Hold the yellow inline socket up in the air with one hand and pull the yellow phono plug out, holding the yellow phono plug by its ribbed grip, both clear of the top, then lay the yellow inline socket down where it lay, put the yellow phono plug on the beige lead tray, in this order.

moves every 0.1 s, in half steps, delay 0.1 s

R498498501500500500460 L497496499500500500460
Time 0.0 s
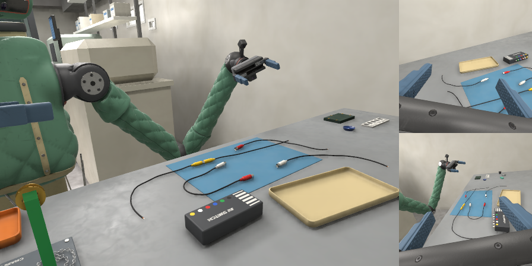C518 R444517334564509576577492437110e290549274 L551525472529513405410536478110e471623540

R503498510500500500460 L492498497502500499500
R511498521503502501460 L486500494505502497500
R526498545505504502460 L473504487513506495500
R544500567506508503462 L459508478521510493500
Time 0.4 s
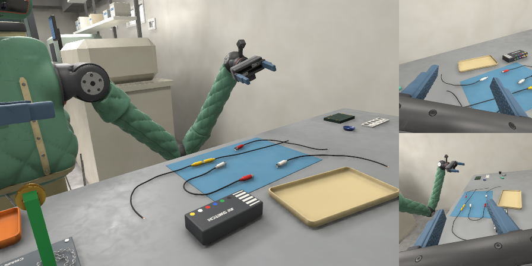C518 R446517337565508576576493436062e292549274 L549525471528515405410538479079e470623541

R556504586506510503500 L450510474526514493500
R559506593505510506500e572462492 L447512471528514493500
R558510591504510507500e574438491 L445512472528514493500
R559514593502512508500e580418493 L444512470528516493500
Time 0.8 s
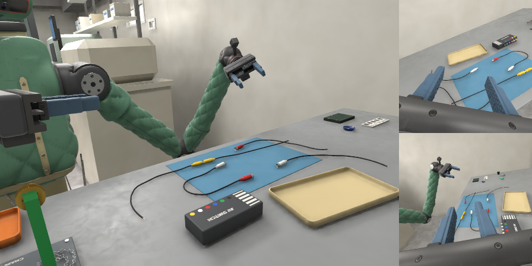C518 R458519354569508572572499431032e303545273 L540528465521531407411545495070e471619547

R553520585500512509500e580410499 L448512473523516493500
R549522583497510511500e580398502 L450510474523516493500
R544524572495508512500e577378510 L455512474521514493500
R538524566495508512500e574358518 L459508476518512495500
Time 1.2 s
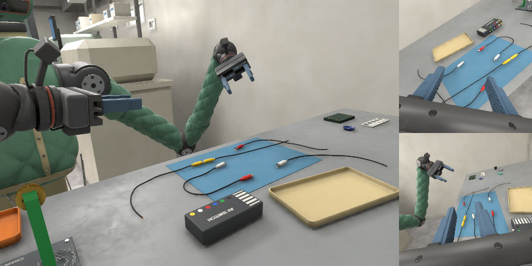C518 R470523372573513567567503426032e319526272 L530531460513546412413549512070e473613553

R535528563493508513500e576344530 L459510478518512495500
R533530560491508514500 L459508478516514496500
R533534560489508514500 L460510475516514496500
R529536557489508514500e590346575 L460510475516514496500
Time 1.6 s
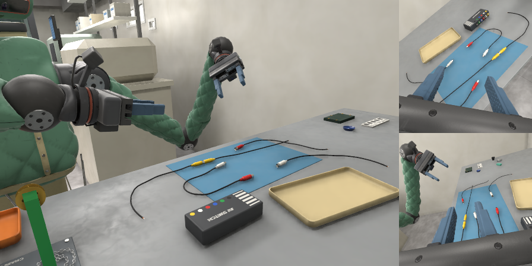C518 R478530385575522563563505423032e334495278 L522534455507556418417549526070e476607557

R531542560487508518500e597358587 L457510473517516494500
R534554566482510523500e610364610 L450514469518518495500
R538566575480510526500e627364637 L444518461520522494500
R536576574476510528500e627376655 L446522460520524494500
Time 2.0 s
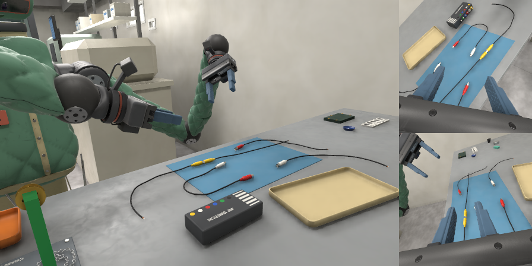C518 R485540398574538555558506419032e353464296 L513538448500566425422547542070e480600560

R531580569474510529500e623392668 L447522458520524494500
R526580563474512529500e615408679 L448522457517522498500
R519572555475510526500e601430670 L457518459512518498500
R512554541481508521500e577458636 L469512471504510500500
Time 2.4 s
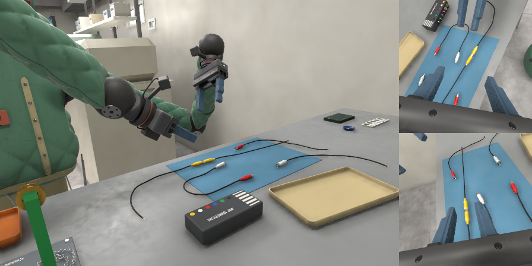C518 R492557411568560542551503414032e376441328 L503543440491575435432543559070e487590562

R506534524489504513500 L479506481
R500514509494502505500 L488500490
hold
hold
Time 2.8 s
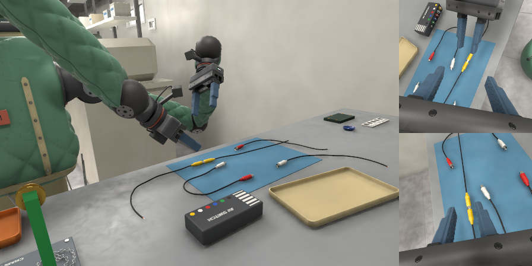C518 R494564416564569535549500413032e386434348 L500545436489576436434542562070e489586562

hold
hold
R498498501
R496496502
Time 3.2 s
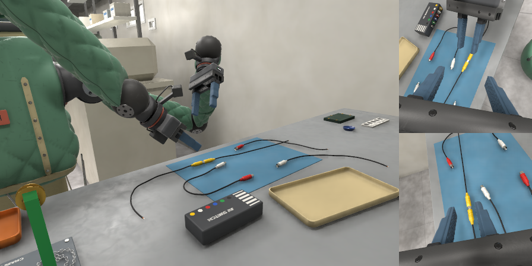C518 R494564416564569535549500413032e386433349 L500545436489576436433542562070e489587562

R496494502 L496494500
hold
hold
L498496501
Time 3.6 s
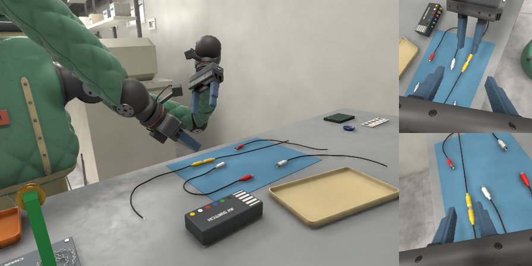C518 R494563416564569535549500413032e386433349 L500544436489576436433542562070e489587562

hold
R497506499
R502522499
R504540500
R506552499
R504550500
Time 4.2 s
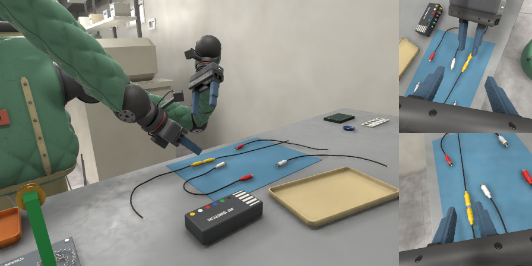C518 R494568416564569535549500413032e389437348 L500544436489576436433542562070e489587562

R503534501
R499516503500500500500
hold
hold
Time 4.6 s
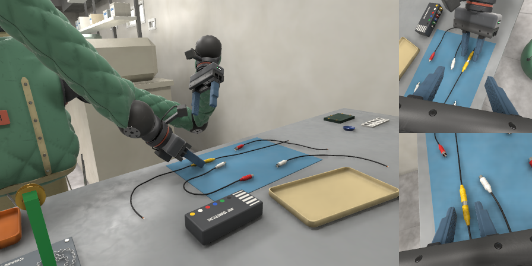C518 R496576416563569535549500413032e394443347 L500544436489576436433542562070e489587562

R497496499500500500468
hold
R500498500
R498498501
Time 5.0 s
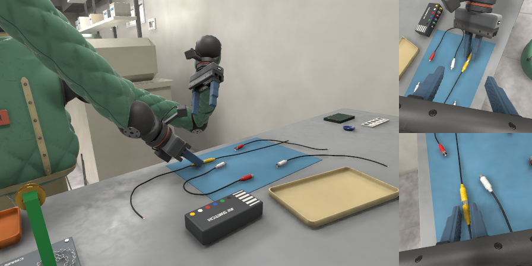C518 R496576416563569535549500413010e394443346 L500544436489576436433542562070e489587562

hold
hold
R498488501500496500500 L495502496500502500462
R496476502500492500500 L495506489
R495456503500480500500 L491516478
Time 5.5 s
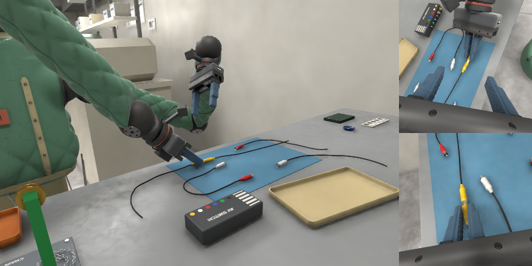C518 R496575416563569537550500414009e394443346 L500545436488576436434542562067e489587562

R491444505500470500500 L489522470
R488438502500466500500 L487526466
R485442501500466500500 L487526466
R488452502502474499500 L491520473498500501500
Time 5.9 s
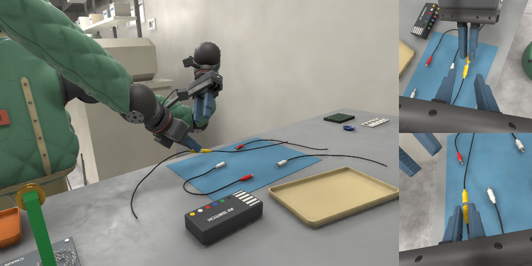C518 R494565417554569548567500425011e387443337 L498550430488576436434542562032e490586562

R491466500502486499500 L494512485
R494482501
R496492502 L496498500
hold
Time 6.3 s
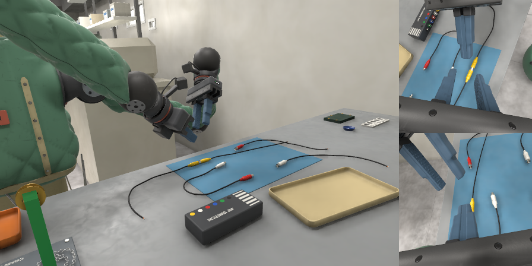C518 R493559417550569553573500432000e382445330 L498553427488576436434542562032e490586561

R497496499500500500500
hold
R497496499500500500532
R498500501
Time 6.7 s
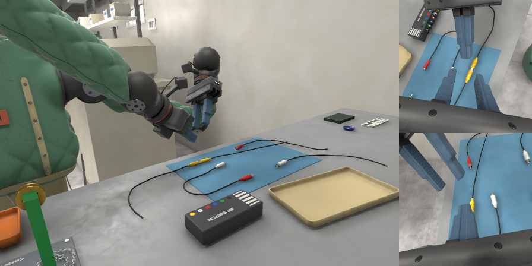C518 R493559417549569553573500432000e382445330 L498553426488576436434542562032e490586561

R498506501
R496514502500504500500
R495520498500510500500
R495532498500518500500
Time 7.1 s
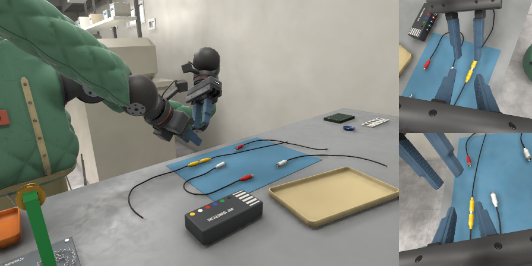C518 R493561417550569552572500430032e383446330 L498553427488576436434542562032e490586561

R496548497500528500500
R498552496499528498500
R499548498497524499500
R501536497500516500500
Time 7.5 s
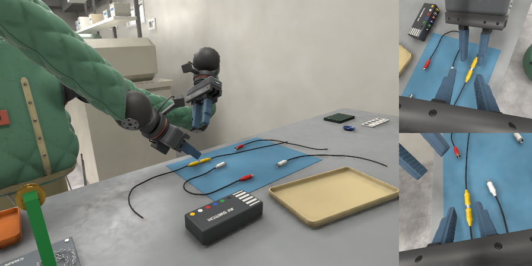C518 R493571416559569543559500419032e388443338 L498553427488576436434542562032e490586561

R501524502500506500500
R498514501
hold
hold
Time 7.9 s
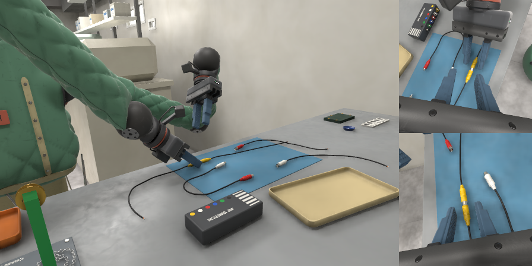C518 R493576416560569540555500417032e392445342 L498553426488576436434542562032e490586561

R498496501500500500468
hold
R497498499
R497498499
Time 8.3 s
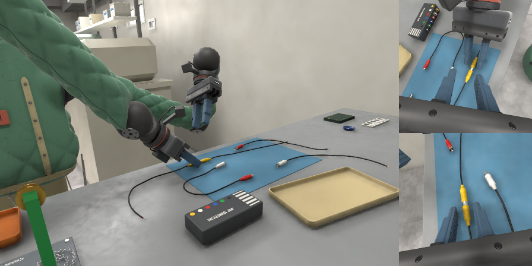C518 R493576416560569540555500417015e392445342 L498553427488576436434542562032e490586561

hold
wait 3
R497488499500498500500 L496498500
R496474502500492500500 L494496501500498500500
R495456503500480500500 L489496501500494500500
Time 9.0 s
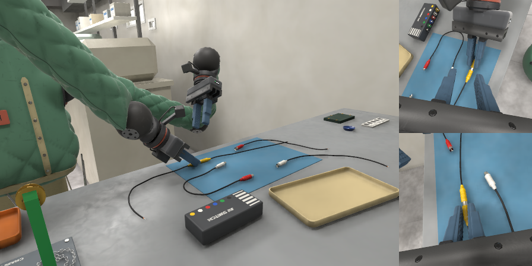C518 R493576416560569540555500417010e392445341 L498553427488576436434542562032e490586561

R491444505500470500500 L487496500502492499500
R488438502500464500500 L487496500501492497500
R485440501500464500500 L487496500499492498500
R487454500500476500500 L488498502
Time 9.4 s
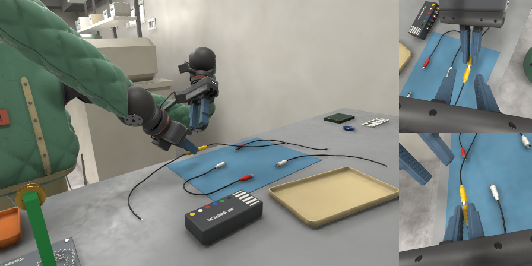C518 R492566417552569550570500428010e385446332 L496553427491576436431542559032e490585562

R491466500502488499500 L492498502500496500500
R495480503
R496492502500498500500
hold
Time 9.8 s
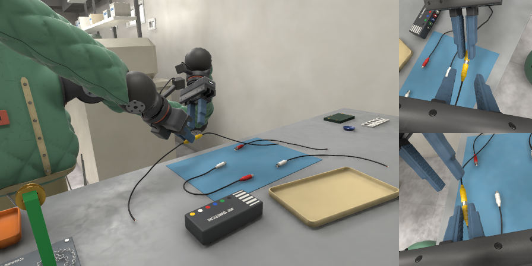C518 R490559417545569556578500437010e381448325 L494553427493576435429542557032e489587562

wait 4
R496498500 L496496500
hold
R497496499
hold
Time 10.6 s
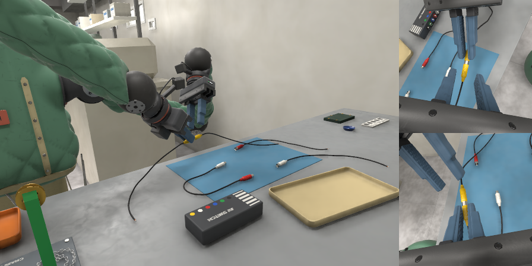C518 R490559417545569556578500437010e381448325 L494553427493576435429542557032e489586562

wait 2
L496504493
L495512487
L496522479
L494526476500502500500
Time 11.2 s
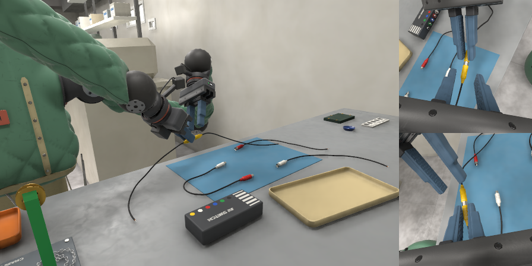C518 R490559417545569556578500437010e381448325 L494554425493576435429542557032e489586562

L494522480
L495512487
L497504495
hold
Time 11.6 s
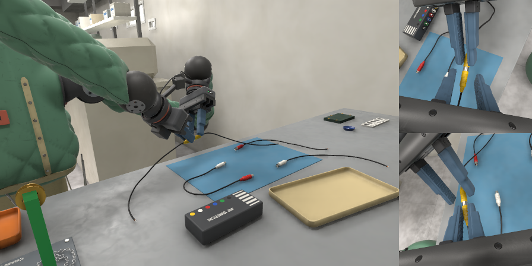C518 R490559417545569556578500437010e381448325 L494559421493576435430542557032e490586561

hold
L497496499500500500468
L497498499
hold
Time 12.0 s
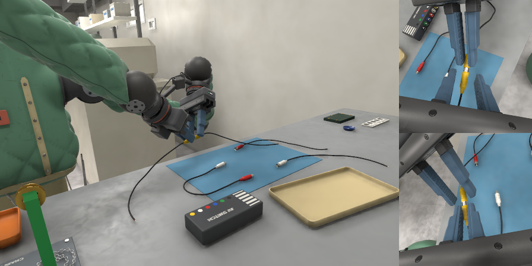C518 R490559417545569556578500437010e381448325 L494560421493576435430542557031e490586561

hold
hold
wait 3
L502496508
L507496514
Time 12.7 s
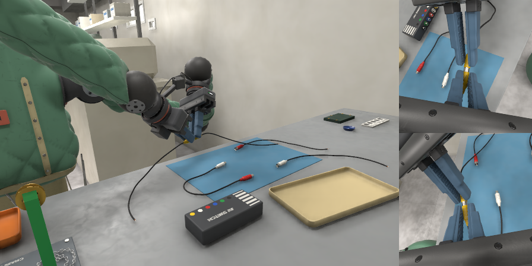C518 R490559417545569556578500437010e381448325 L494560421493576435430542557010e490586561

L513498520
L518498527
L522496529
L517494525
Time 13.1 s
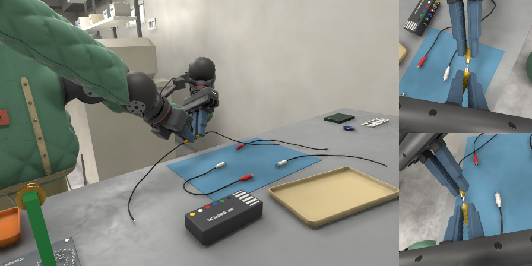C518 R490559417545569556578500437010e381448325 L497560425492576435430542557010e487589562

L510496515
hold
hold
hold
R501506502500506500500 L496488500
